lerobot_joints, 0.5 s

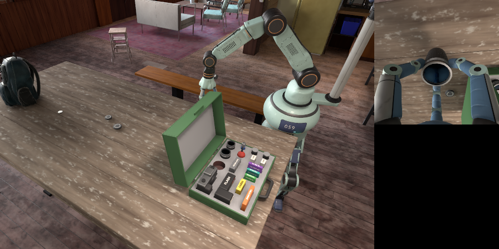R joints 78 34 96 10 47 -121, 100 -525 169, 0 -3 -100, 80 60 -2, 52, tips 0 -33 146, 29 17 146, -30 18 146. Torso joints 275. Base. Camera 1336 -347 921, -78 -18 -60, -24 97 1
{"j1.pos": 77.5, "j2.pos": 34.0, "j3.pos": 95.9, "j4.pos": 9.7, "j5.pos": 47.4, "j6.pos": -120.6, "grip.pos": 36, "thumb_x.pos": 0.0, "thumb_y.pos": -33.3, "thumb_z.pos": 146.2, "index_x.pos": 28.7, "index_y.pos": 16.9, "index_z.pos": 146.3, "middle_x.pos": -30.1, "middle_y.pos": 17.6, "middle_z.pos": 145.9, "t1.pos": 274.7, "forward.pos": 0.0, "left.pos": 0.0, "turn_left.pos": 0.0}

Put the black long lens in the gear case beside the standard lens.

{"j1.pos": 67.9, "j2.pos": 16.2, "j3.pos": 114.3, "j4.pos": 8.6, "j5.pos": 45.7, "j6.pos": -119.7, "grip.pos": 26, "thumb_x.pos": 0.0, "thumb_y.pos": -14.8, "thumb_z.pos": 139.7, "index_x.pos": 8.7, "index_y.pos": 2.9, "index_z.pos": 137.3, "middle_x.pos": -8.7, "middle_y.pos": 4.7, "middle_z.pos": 137.3, "t1.pos": 274.8, "forward.pos": -0.2, "left.pos": 0.0, "turn_left.pos": 0.0}
